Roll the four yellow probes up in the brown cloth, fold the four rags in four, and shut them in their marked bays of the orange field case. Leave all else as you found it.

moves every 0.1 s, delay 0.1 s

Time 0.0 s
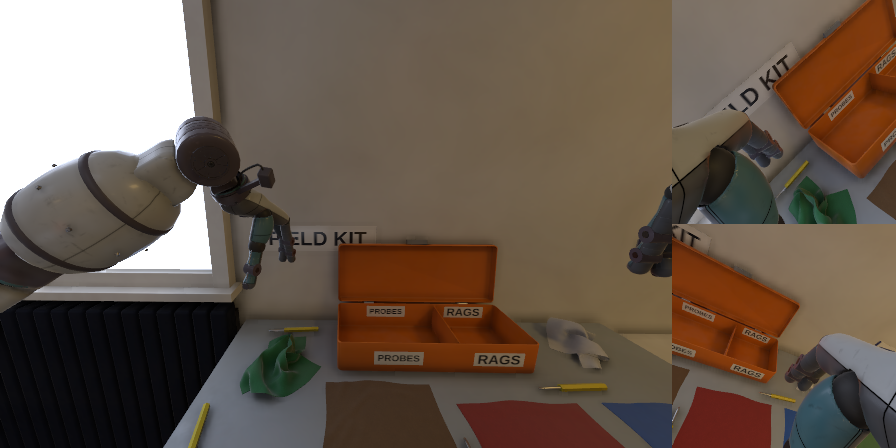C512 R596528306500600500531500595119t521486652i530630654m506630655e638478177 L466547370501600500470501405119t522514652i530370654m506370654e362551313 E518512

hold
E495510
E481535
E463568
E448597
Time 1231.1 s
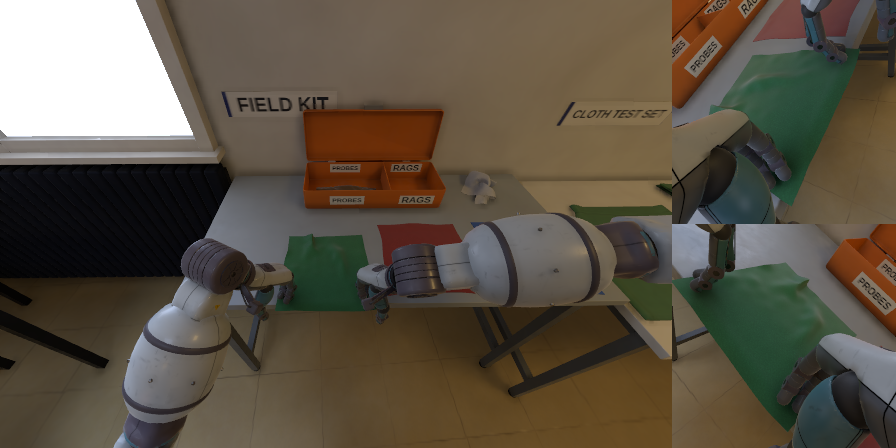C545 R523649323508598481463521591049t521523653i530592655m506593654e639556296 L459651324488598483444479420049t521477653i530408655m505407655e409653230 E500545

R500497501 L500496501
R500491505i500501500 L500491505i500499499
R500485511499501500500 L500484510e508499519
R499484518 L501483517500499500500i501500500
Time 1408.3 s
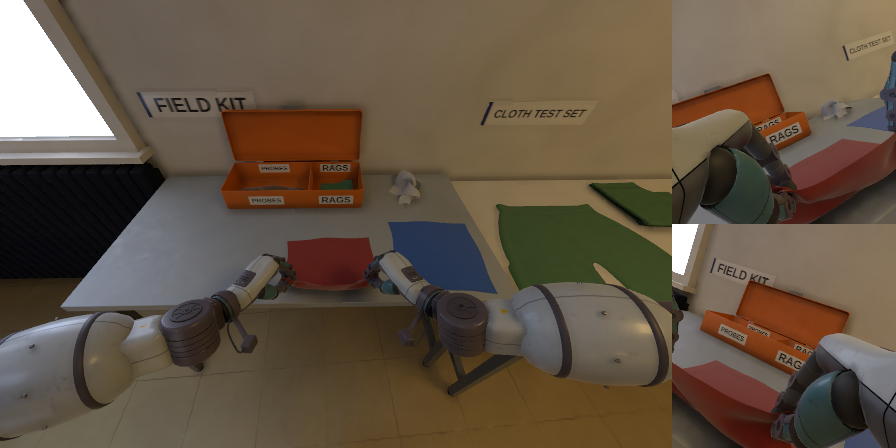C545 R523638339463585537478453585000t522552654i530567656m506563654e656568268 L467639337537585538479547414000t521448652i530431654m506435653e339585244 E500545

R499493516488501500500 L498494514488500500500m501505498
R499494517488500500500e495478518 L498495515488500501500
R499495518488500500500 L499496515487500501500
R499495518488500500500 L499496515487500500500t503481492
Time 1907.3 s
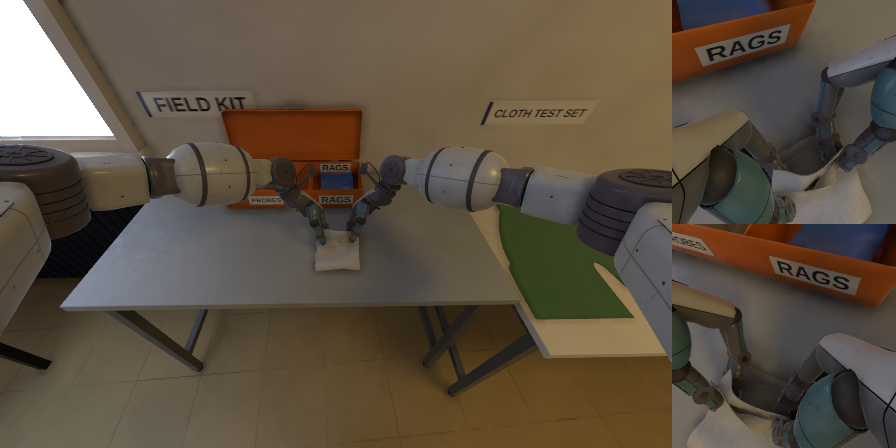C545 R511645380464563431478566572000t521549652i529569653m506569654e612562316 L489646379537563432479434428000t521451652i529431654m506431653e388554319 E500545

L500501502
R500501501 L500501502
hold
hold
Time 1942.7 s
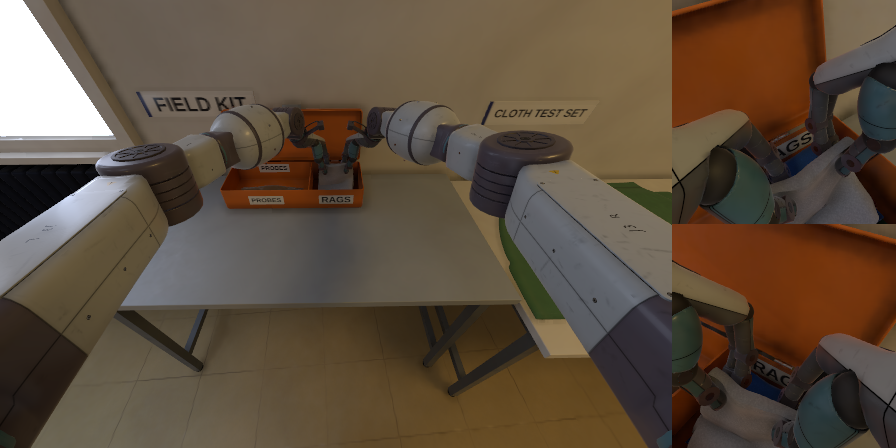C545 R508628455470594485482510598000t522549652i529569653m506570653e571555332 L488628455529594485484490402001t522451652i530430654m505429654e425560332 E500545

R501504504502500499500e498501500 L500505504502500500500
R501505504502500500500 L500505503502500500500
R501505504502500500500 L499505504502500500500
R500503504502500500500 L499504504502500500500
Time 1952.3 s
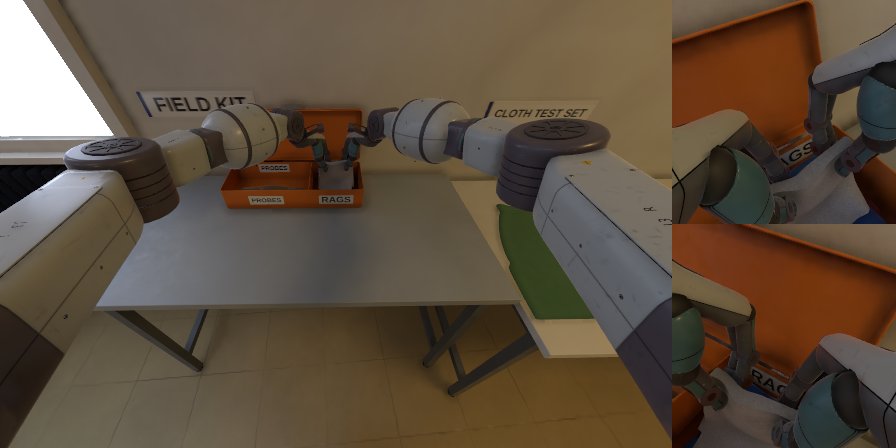C545 R508624454470595494481501598000t522549652i529569653m506570653e579550331 L488625454529595494483499401001t522451652i530430654m505429654e416556330 E500545

R500495497497500500500 L499496497497500500500
R500495496497500500500 L500495497497500500500
R501496496497500500500 L500495496497500500500
R500496496 L500495496497500500500
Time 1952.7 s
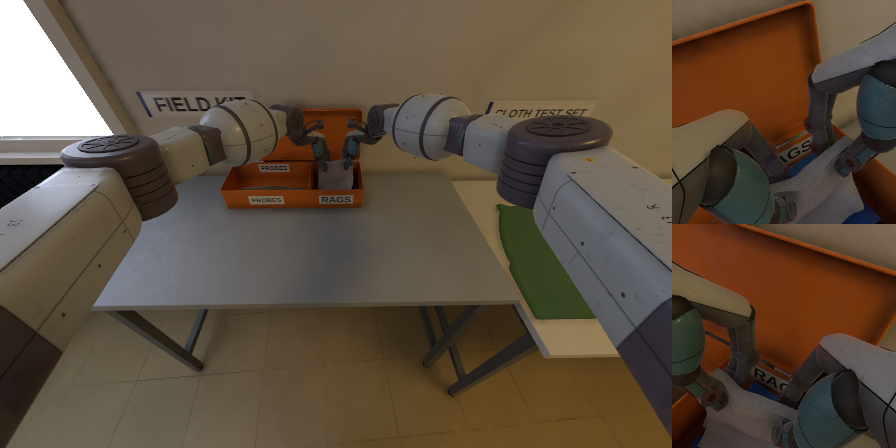C545 R508622453470595490482504598000t522549652i529569653m506570653e580549331 L488623453530595491484496401001t522451652i530430654m505429654e416555330 E500545

R500496496498500500500 L500495496497500500500
R500496496497500500500 L500496496498500500500
R500496496497500500500 L500495496498500500500
R499496496497500500500e499493500 L499496496497500500500
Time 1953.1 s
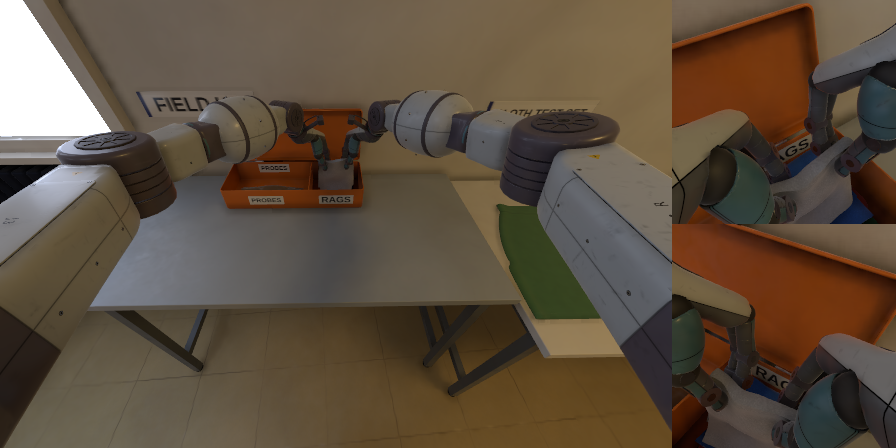C545 R508621451470595487482508598000t522549652i529569653m506570653e580547331 L488621451530595488484492402001t522451652i530430654m505429654e415554330 E500545

R500496496 L500496496
R500495496498500500500 L500496496498500500500
R501496496498500500500 L500497495498500500500
R500496496498500500500 L500496495498500500500
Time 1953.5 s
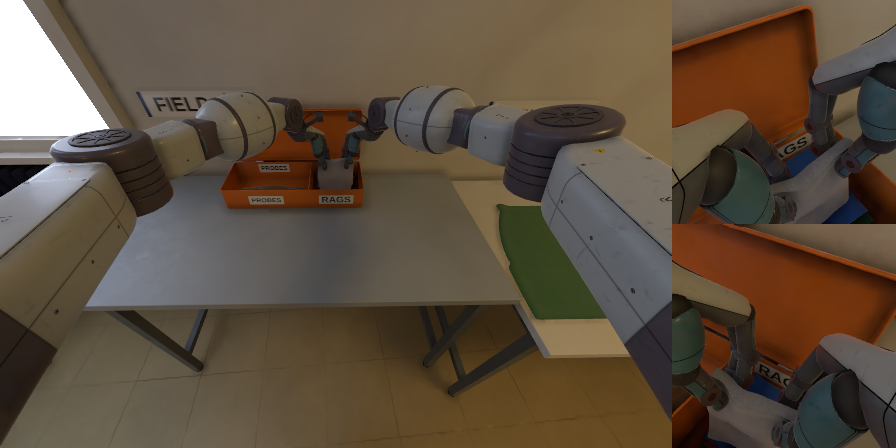C545 R508619449470594484482511598000t522549652i529569653m506570653e581545331 L488620449530594485484489402001t522451652i530430654m505429654e415553330 E500545

R500497496498500500500 L500496496498500500500
R500496496498500500500 L500496496498501500500
R501496496498500500500 L500496496498501500500
R501496495498500500500 L500497495498500500500
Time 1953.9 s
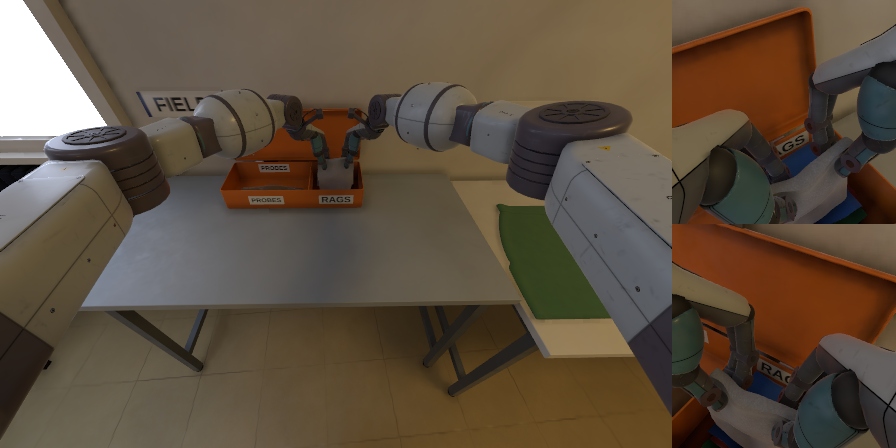C545 R508617447470594482482513597000t522549652i529569653m506570653e581544331 L488618447530594482483487402001t522451652i530430654m505429654e414552330 E500545

R500496495498500500500 L500496496498500500500
R500496496498500500500 L500496495497500501500
R500496496497500500500 L500496495
R501496496 L500497495498500500500
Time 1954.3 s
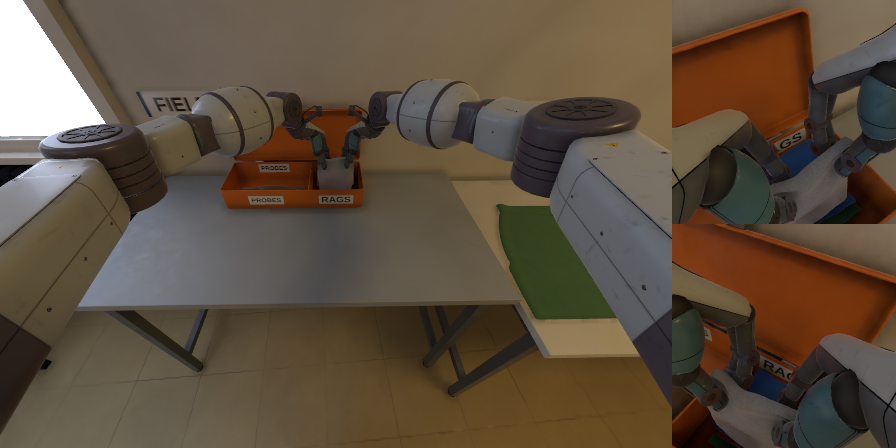C545 R508616445470593479482516597000t522549652i529569653m506570653e582543331 L488617445530593479483484403001t522451652i530430654m505429654e413551330 E500545

R500496495498500500500 L499497496498500500500
R500497495 L499496496498500500500
R500497495498500500500 L500497495498500500500
R501498495 L500498495e496495499
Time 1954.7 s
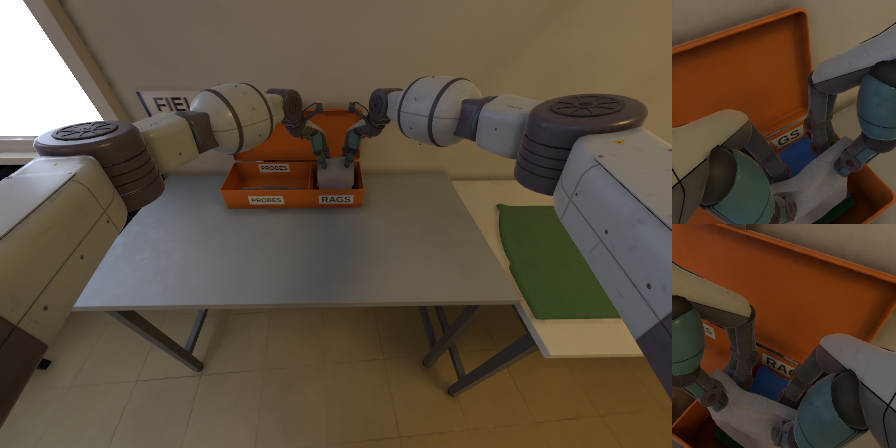C545 R508614443470593477482518597000t522549652i529569653m506570653e583541331 L488615443529593477484481403001t522451652i530430654m505429654e412550330 E500545

R500498494498499500500 L500498495498500500500
R500498494 L500498494
R500498494498500500500 L500498494498500500500
R500500496 L499500495
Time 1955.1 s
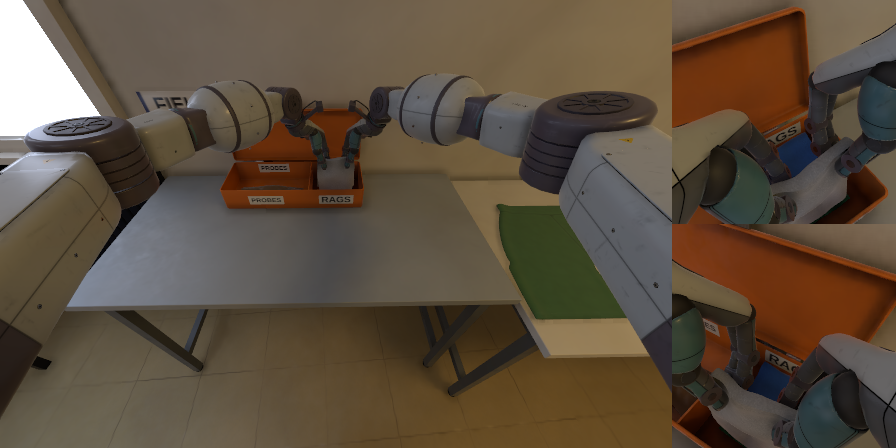C545 R508613441471592475481521596000t522549652i529569653m506570653e585541330 L488614441530592475484479404001t522451652i530430654m505429654e411548329 E500545

R500503497 L500503497
R500506498499500500500 L500506498
R501507499 L500507499499500500500
R500506501 L500505500
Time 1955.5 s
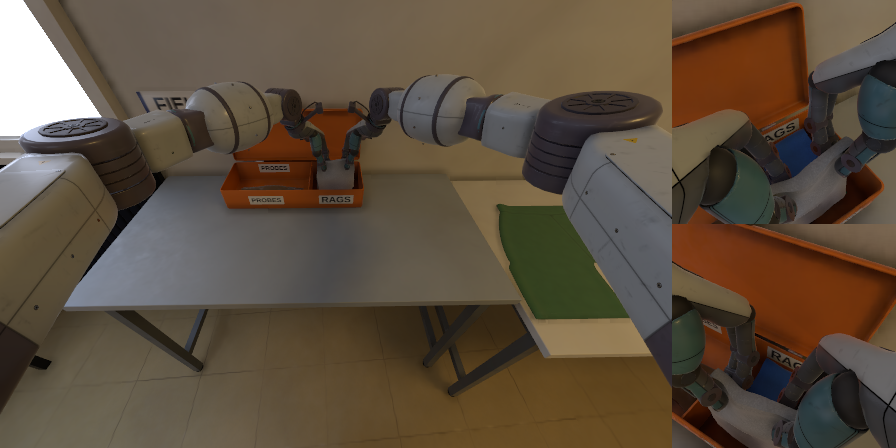C545 R508615439471592473482522596000t522549652i529569653m506570653e586541330 L488616439530592474484478404001t522451652i530430654m505429654e410549329 E500545

R500505502 L500505502
R500504503 L500505503
R500504504 L500505504
R500505504 L500505504501500500500
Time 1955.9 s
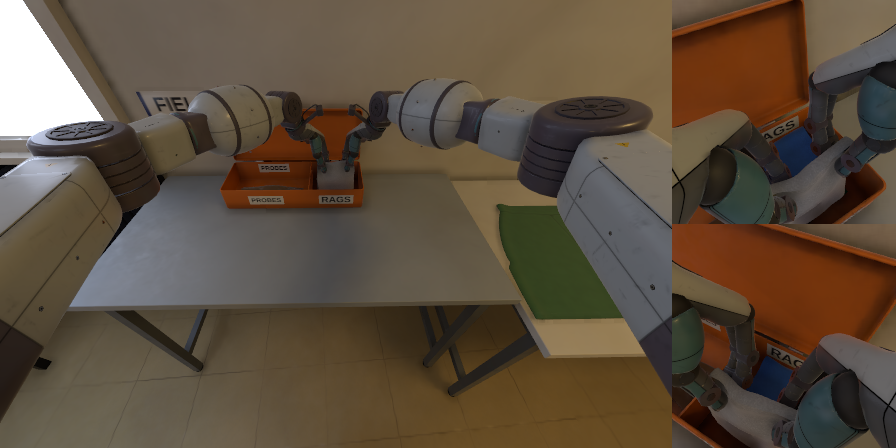C545 R508617440471592473482522596000t522549652i529569653m506570653e584543330 L488618440530592473484477404001t522451652i530430654m505429654e412550330 E500545

R500504504501500500500 L500504505
R500504504 L499504504501500500500
R500504505501500500500 L500503505501500500500
R500504505501500500500 L500503505
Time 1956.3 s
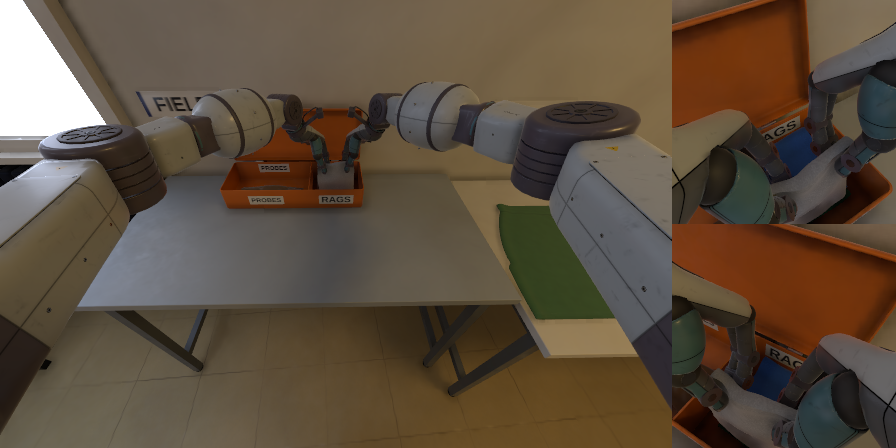C545 R508618442471592474482522596000t522549652i529569653m506570653e583544331 L488619442530592474484478404001t522451652i530430654m505429654e413551330 E500545

R501504505 L500504505501500500500
R501504504501500500500 L500504504
R500503504e495499501 L500504504502500500500
R500503505502500500500 L500504504
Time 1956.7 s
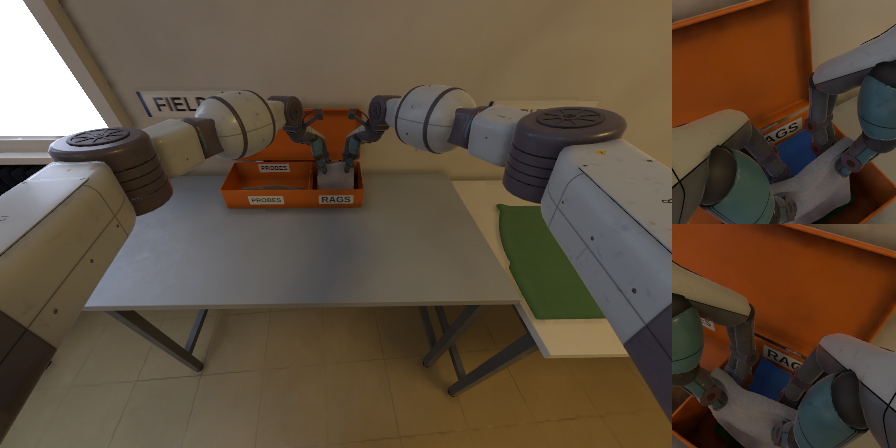C545 R508620444470592474482521596000t522549652i529569653m506570653e581546331 L488621444530592475483479404001t522451652i530430654m505429654e415552330 E500545

R500503505 L499504504
R500505504501500499500 L500505504501500500500
R500504505501500500500 L500504505
R500503505502500500500 L500504505502500500500
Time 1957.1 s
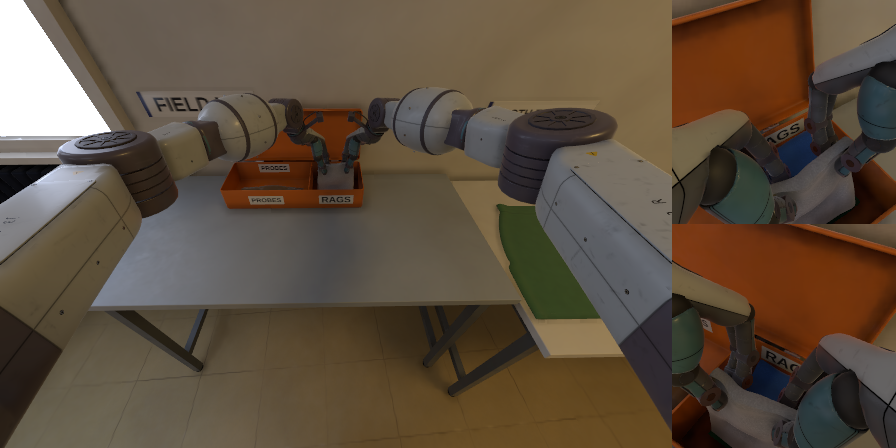C545 R508622446471593476482519596000t522549652i529569653m506570653e579547332 L488623445530593477483481403001t522451652i530430654m505429654e416554331 E500545

R500504504 L500503505
R500503504 L500503504
R500504504501500500500 L500503504501500500500
R500504504502500500500 L500505504502500500500
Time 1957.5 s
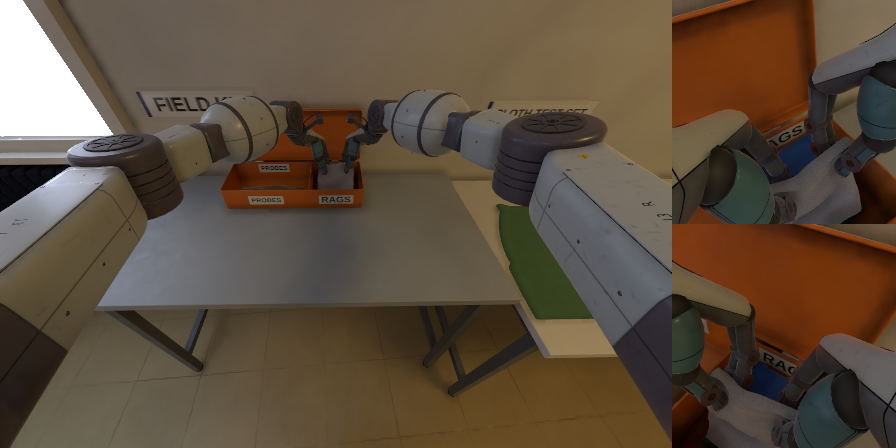C545 R508623448471593478482517597000t522549652i529569653m506570653e577548332 L488624448530593478483483403001t522451652i530430654m505429654e418555331 E500545

R500505504 L500505505
R500504505501500500500 L500504505502500500500
R500504505501500500500 L500504504
R501504504502500500500 L499504504
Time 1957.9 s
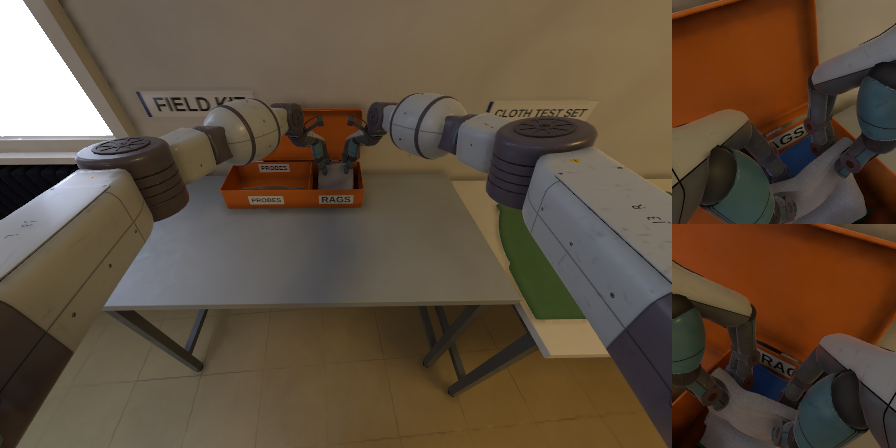C545 R508625449470593479482516597000t522549652i529569653m506570653e575550332 L488626449530593480483485403001t522451652i530430654m505429654e420556331 E500545

R500504504 L500504504502500500500
R501504504502500500500 L500504504
R500504504 L500505504502500501500
R500504504502500500500 L500504505
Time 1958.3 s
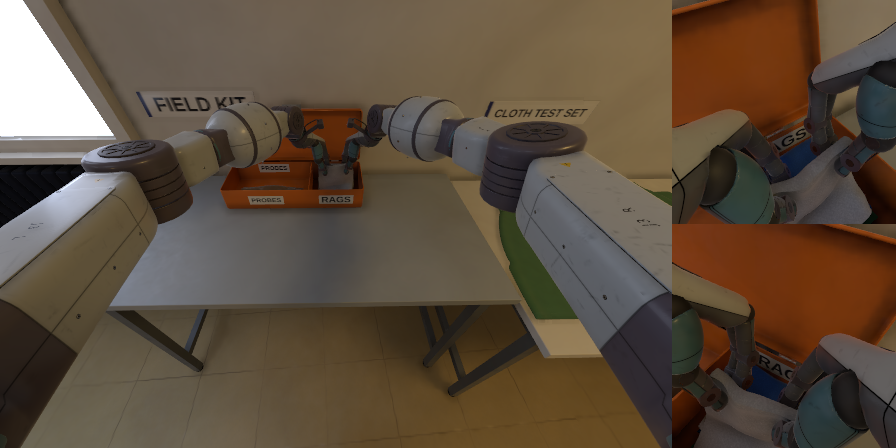C545 R508626451470594481481514597000t522549652i529569653m506570653e574552332 L488627451530594482483487402001t522451652i530430654m505429654e421558331 E500545

R500504504 L500504504502500500500
R500504504502500500500 L500504504
R500504504 L499504504502500500500
R500504504502500500500 L500504504
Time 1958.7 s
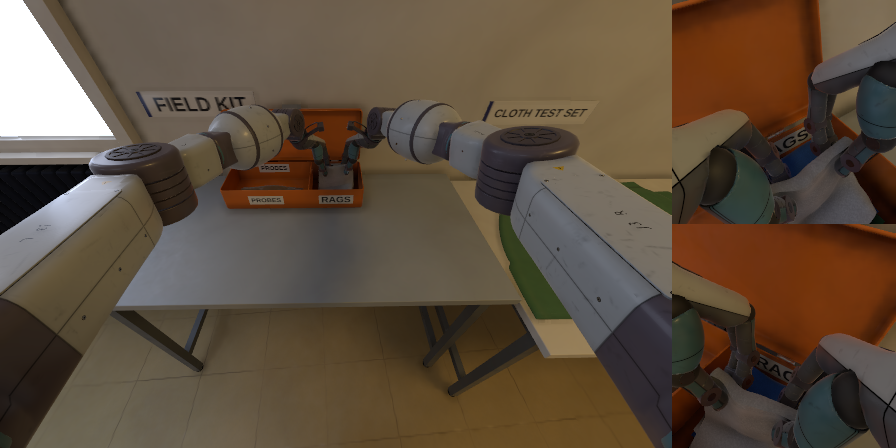C545 R508628453470594483481511598000t522549652i529569653m506570653e572553332 L488629453530594484483489402001t522451652i530430654m505429654e423559331 E500545

R500505504 L500505504502500500500
R501505504502500499500 L500505504
R501505504 L500505504502499500500
R500504503502500500500 L500504503e503499501
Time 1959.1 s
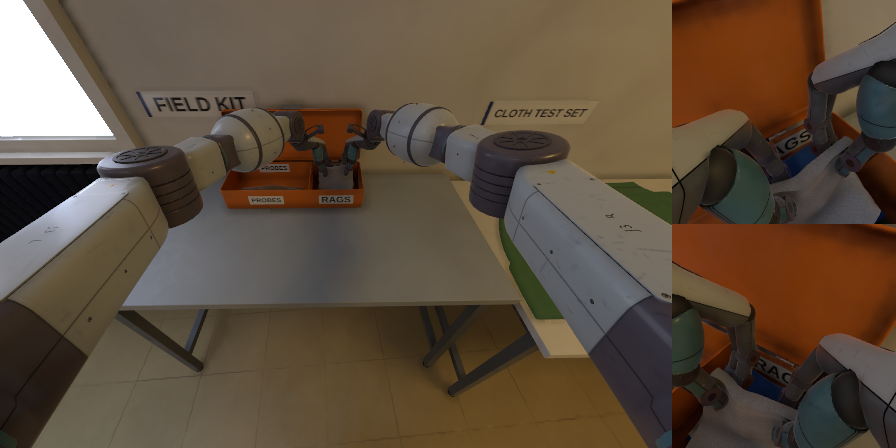C545 R508630455471595486481509598000t522549652i529569653m506570653e570555332 L488631455530594486483491402001t522451652i530430654m505429654e425561331 E500545

R500505503 L500505503502500500500
R500505503502500500500 L500504503
R500505503502500500500 L500506503502500500500
R500504503502500500500 L499505504502500500500
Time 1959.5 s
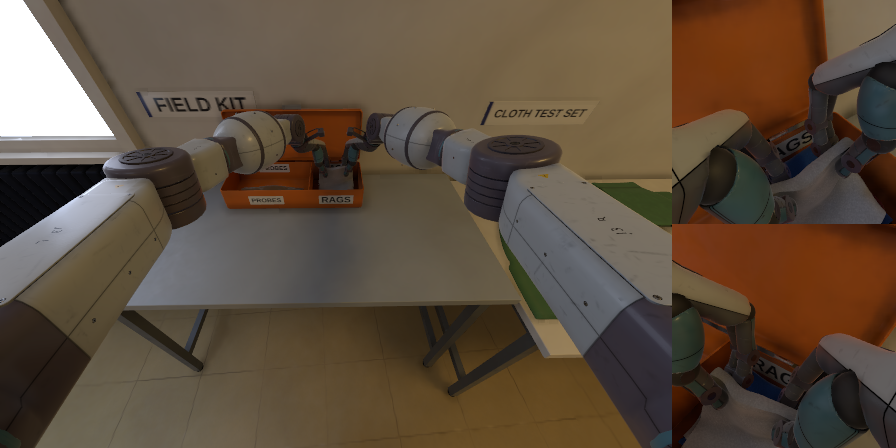C545 R508632456471595487481507598000t522549652i529569653m506570653e569557333 L488633456530595488484493402001t522451652i530430654m505429654e426561332 E500545

R500504503502501500500 L499504503502500500500
R500505503502500500500 L500504503502500500500
R500505503502500500500 L500505503502500500500
R500505503502500500500 L500505503502500500500
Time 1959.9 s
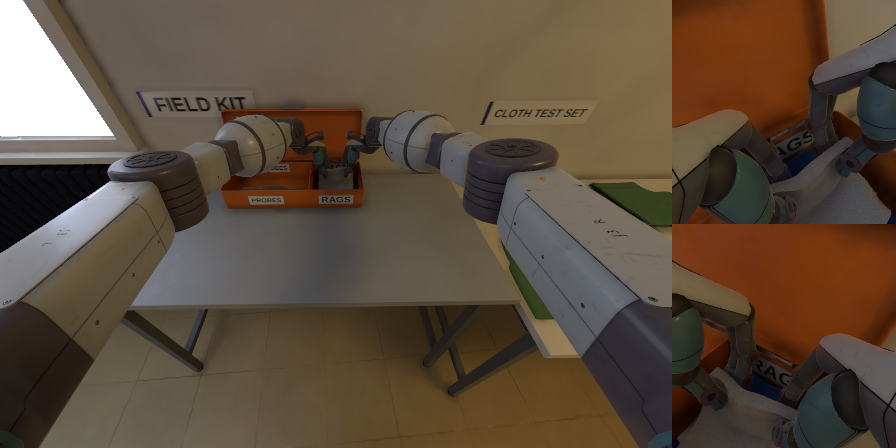C545 R508634458471595490482504598000t522549652i529569653m506570653e568558332 L488635458530595491484496401001t522451652i530430654m505429654e427563331 E500545

R500504503 L500504502
hold
L500501500
hold
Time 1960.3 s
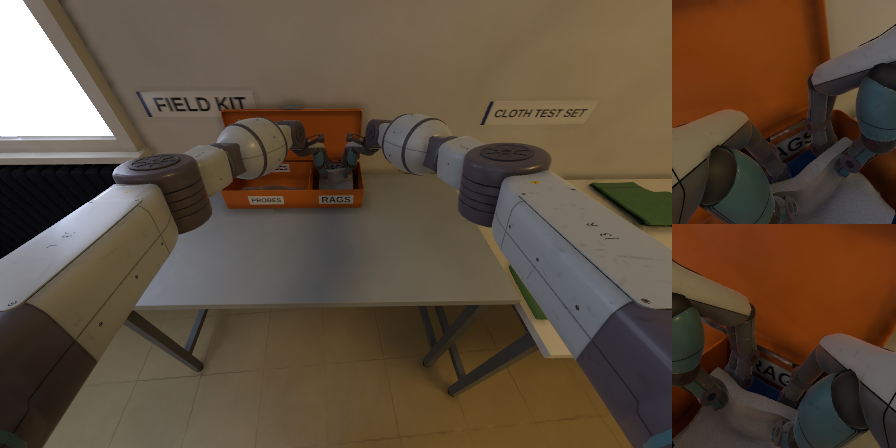C545 R508636459470595492482503598000t522549652i529569653m506570653e567560332 L488636458530595493484498401001t522451652i530430654m505429654e428564331 E500545

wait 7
Rt502517494i500488496
R501500500501500500500t501513496i500491497m500497499 L500500501501500500500t501485495i499511496m501505498
R501499500502500500500t501512496i500492497 L500499501502500500500t500495499i500504499m501502500
R501499501503500500500t501509497i500494498m500498499 L500499501502500500500t499505501i500497500m500497501
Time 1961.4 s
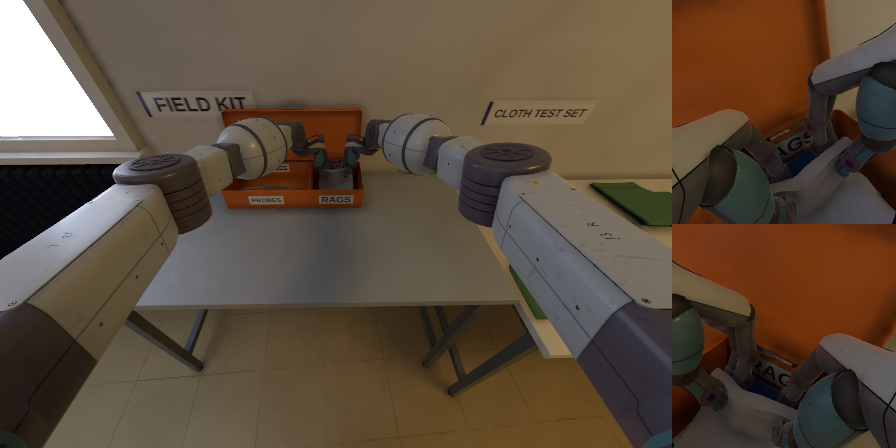C545 R508636459471595492482502598001t522549652i529569654m506570653e568560332 L488636459530595493484498401001t522451652i530430654m506429654e428564331 E500545

R500499501t500502500i500498500m499500500 L499499501502500500500t499505501i500498500m500499500
R500500501502500500500t499493501i500505501m500505501 L499499501502500500500t499509501i500495500m500496500
R500499501503500500500t499495501i500503501m500502501 L499500501503500500500t499504500i500498500m500499500
R500499501503500500500t500492501i501506500m500505500 L500499501503500500500t500505500i500496500m500496500
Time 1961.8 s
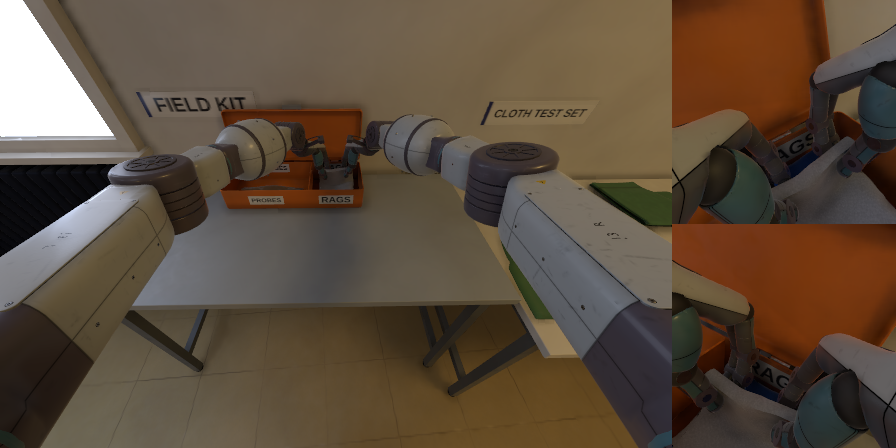C545 R508635459471596496482499598004t522547653i529570654m506572654e570559332 L488636459530595496484501401009t521457653i530427654m506427654e426564331 E500545

R500499501503500501500t500498501i500501500m500501500 L501499501503500500500t500501500i500499500m500499500
Rt500496500i500504500m500503500 L501499501502500500500t500504500i500496500m500496500
R501500501502500500500t500494500i500506500m500506500 L500500501502500500500t500506500i500494500m500493500
R500499501502500500500t500492500i500508500m500508500 Lt500506500i500494500
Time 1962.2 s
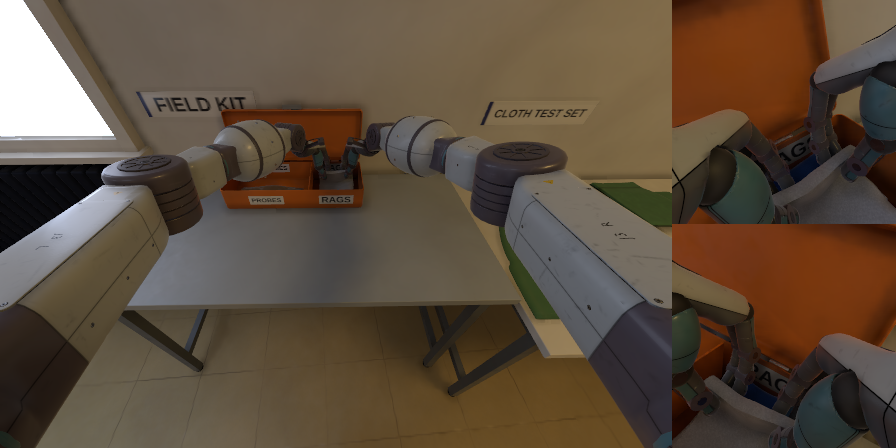C545 R508635460470595499482495598014t521541654i530575655m506575654e572559332 L488636460529596500484505401017t521461653i530424654m506424654e424564331 E500545

hold
hold
hold
hold
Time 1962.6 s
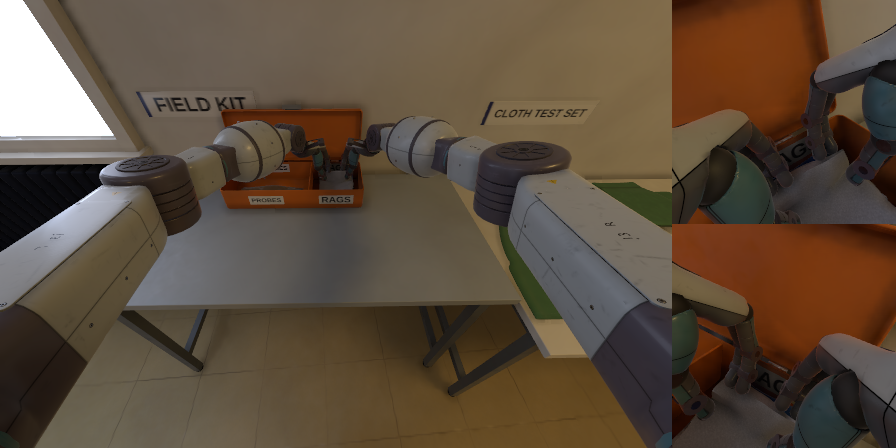C545 R508635460470595501482493598029t521533654i530583655m506583655e573559331 L488636460529596501483506402028t521466653i530418654m506417654e423564330 E500545

hold
hold
hold
R500500500501500500500 L499499501501500500500
R500499501502500500500e503495501 L499498501502500500500
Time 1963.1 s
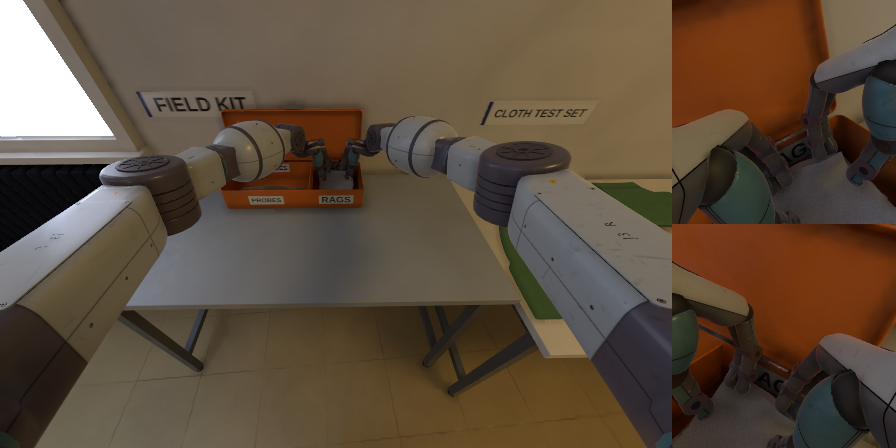C545 R508635460470595501482493598029t521533654i530583655m506583655e573559331 L488636460529596501483506402029t521466653i530418654m506417654e423564330 E500545

R500497502503500500500e504493500 L499497502504500500500
R500495502504500500500 L500496502505500500500
R500495503505500500500 L500495503505500500500i500499500
R500496503505500500500 L500496503505499500500
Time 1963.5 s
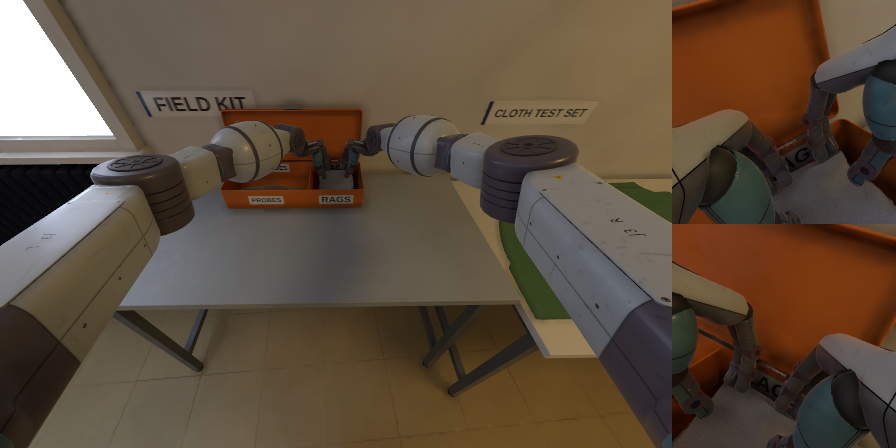C545 R508633461470595507482488598029t521533654i530583655m506583655e576556331 L487634461529595507483512402029t521466653i530417654m506417654e420563330 E500545

R500496503505500500500 L500496503504499500500
R501495503504500500500 L499495503504500500500e494494500
R500495502504500500500 L499494502504500500500e494494500
R499495502504500500500 L500495502504500500500e495496499
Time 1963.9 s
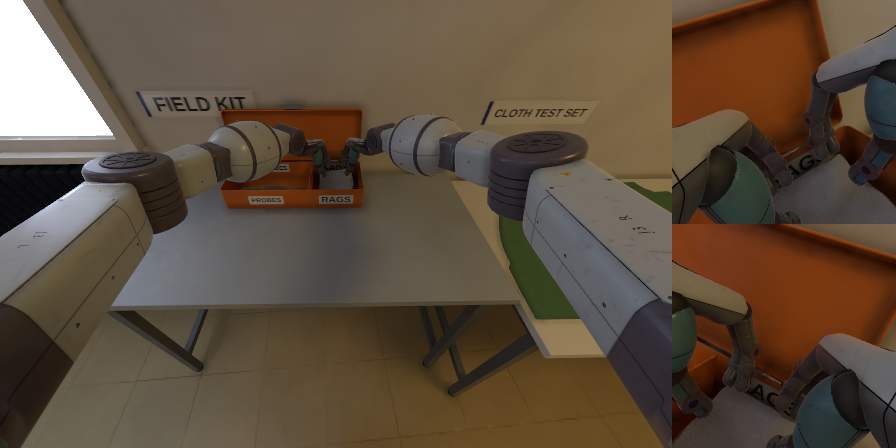C545 R508631462470595512482483597029t521533654i530583655m506583655e577555331 L487632463529595512484517403029t521467653i530417654m506417654e418562330 E500545

R499493502504500500500 L500495502504500499500e496497499
R500495501503500500500 L500495502504500499500e496498499
R500495502503500500500 L500495501503500500500e495498499
R500495502 L501495501502500500500e496498500
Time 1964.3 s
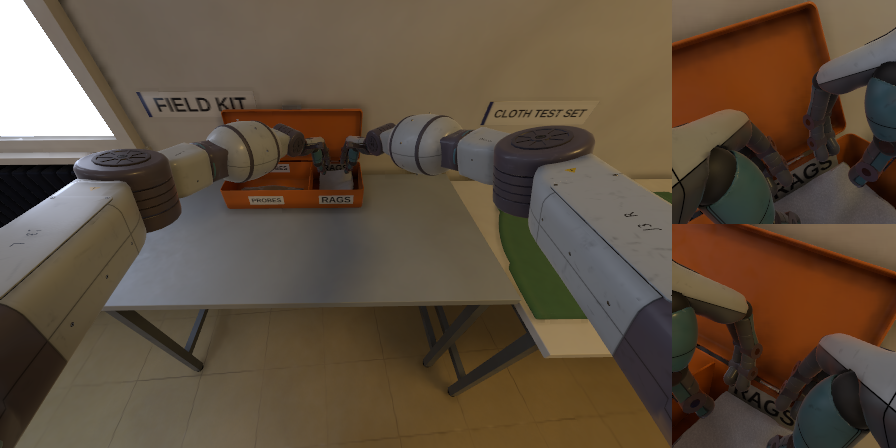C545 R508629464471594517482477596029t521533654i530583655m506583655e578553331 L487630464530594518484523404029t521467653i530417654m506417654e416561330 E500545

R500495501502500500500 L500495501502500500500e497497500
R500494500 L500494501
R500492500502500501500 L500493501502500500500
R500495500 L500494500
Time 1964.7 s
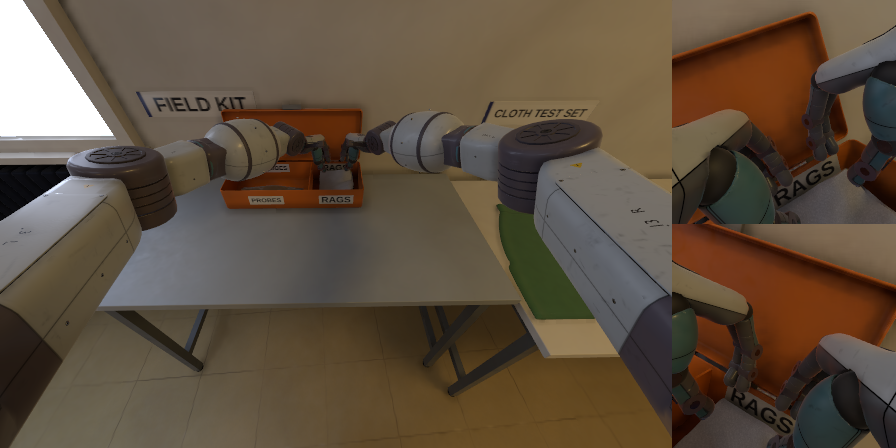C545 R508627464471594519482475595029t521533654i530583655m506583655e579551331 L487628464529593520484525405029t521467653i530417654m506417654e415559329 E500545

R501495500 L500494500
R500493500 L500493501
R500494500 L500494500
R499495499 L500494499
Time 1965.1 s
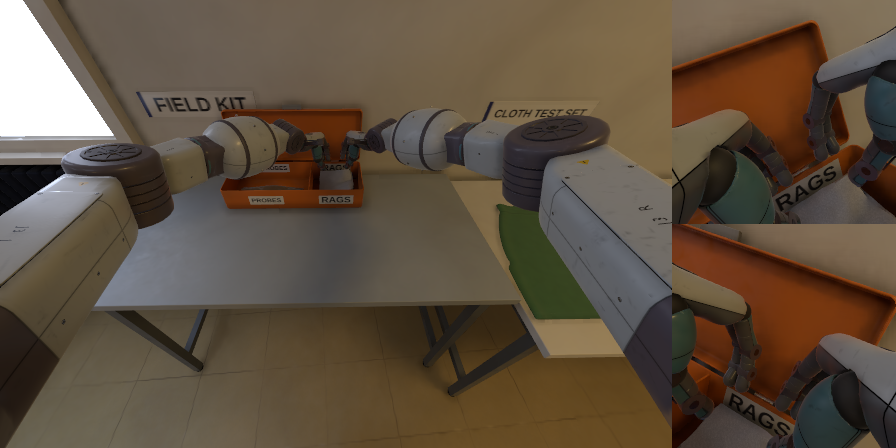C545 R508624464470593520483474595029t521533654i530583655m506583655e580549331 L487625464529593521484526405029t521467653i530417654m506417654e414558329 E500545

R500494499 L500494499
R500493499499500499500 L500495499
R500494499 L500494498499500500500
R499494499499500500500 L500494498
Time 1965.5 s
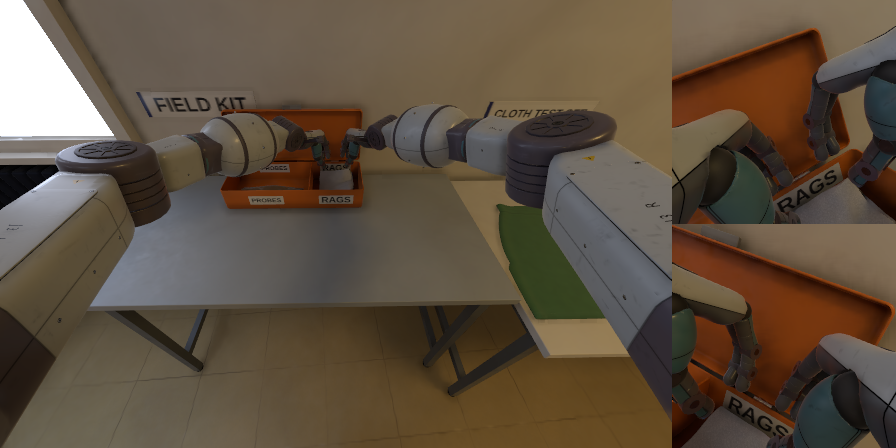C545 R508622464471594519482475595029t521533654i530583655m506583655e581548331 L487623464529593521484526405029t521467653i530417654m506417654e413557329 E500545

R500494499 L500494499499500500500
R500494498499500500500 L500495499499500500500
R500494498499500500500 L500494499498500500500
R500495498498500500500 L499495498
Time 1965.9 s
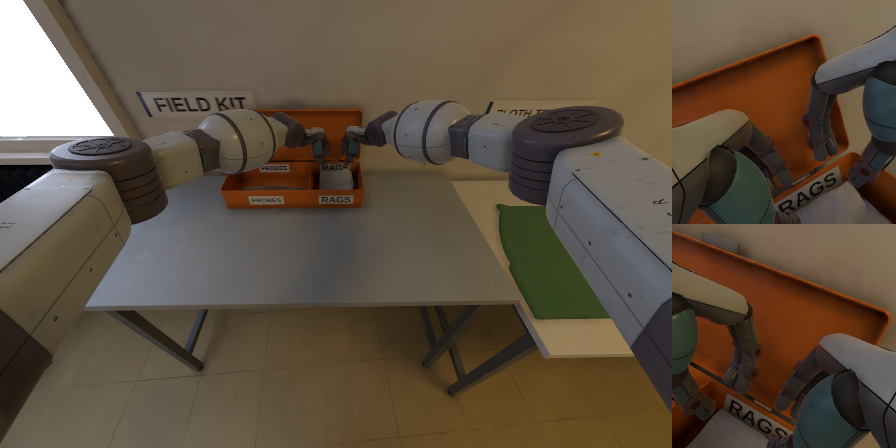C545 R508620463471594518483476595029t521533654i530583655m506583655e582546331 L487621463529594519484525404029t521467653i530417654m506417654e412556329 E500545

R500497499 L500496499
hold
R500500500 L500499500
hold
hold
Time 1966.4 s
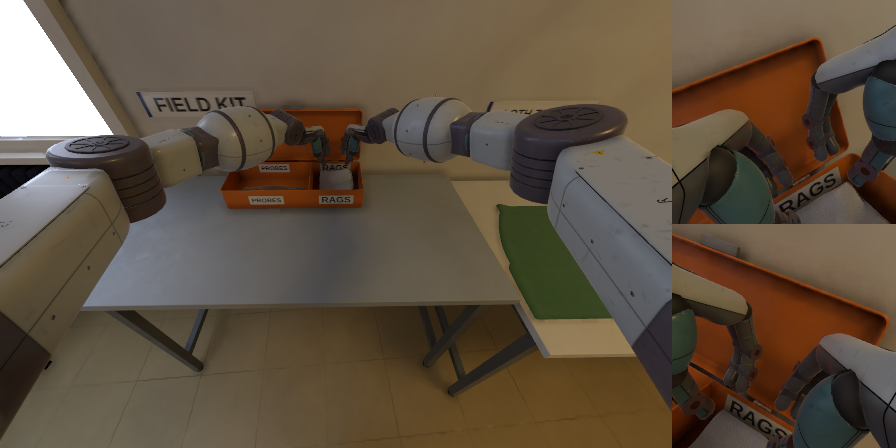C545 R508618463471594517482477596029t521533654i530583655m506583655e582545331 L487619463529594518484524404029t521467653i530417654m506417654e412555329 E500545

hold
R501498498501499499500 L500499499500500501500
R502497496502498498500 L499498498500500502500
R503496495502498497500 L499497497501500502500
R502496495501498497500 L498498497501500502500
